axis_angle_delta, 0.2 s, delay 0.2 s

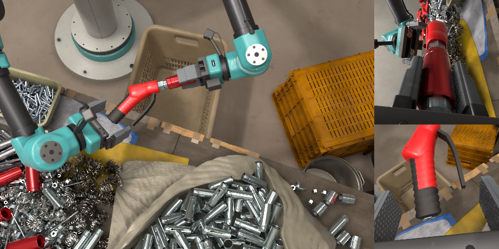R 806 -121 913, -22 88 -41, 96 28 8, 94. L 783 91 920, -24 -95 -20, 4 19 -98, 33. Camera 1161 -100 1828, -27 15 -95, 43 90 2

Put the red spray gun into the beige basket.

right position: 0.4 -2.4 3.4; rotation: -0.18 0.87 0.45 0.1
left position: 0.0 0.0 0.0; rotation: -1.00 0.08 -0.04 0.4; gripper: 2.4
